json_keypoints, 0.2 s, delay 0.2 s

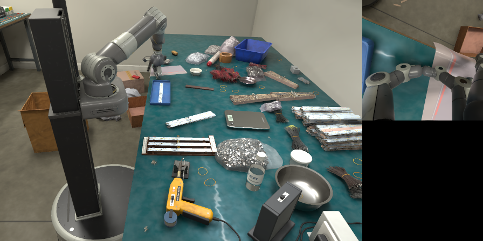R 455 562 5, -1 8 -100, -7 99 8, 0, tips 0 -12 158, 30 112 167, 0 8 160, -30 111 168. Base. Camera 40 -1093 727, 30 79 -54, 95 -32 5
{"arm": {"points": [455.9, 552.2, 124.7, 455.9, 552.4, 4.2, 454.4, 572.3, 5.9], "thumb": [0.0, -11.9, 158.3], "index": [30.3, 112.5, 166.8], "middle": [0.0, 7.7, 160.5], "ring": [-30.3, 110.6, 167.9]}, "base": [0.0, 0.0, 0.000]}

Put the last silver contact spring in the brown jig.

{"arm": {"points": [456.0, 552.3, 131.0, 455.9, 552.5, 10.5, 454.5, 572.4, 12.2], "thumb": [0.0, -10.6, 157.2], "index": [30.3, 112.7, 166.7], "middle": [0.0, 4.0, 159.0], "ring": [-30.3, 110.5, 168.0]}, "base": [0.2, -0.1, 0.000]}
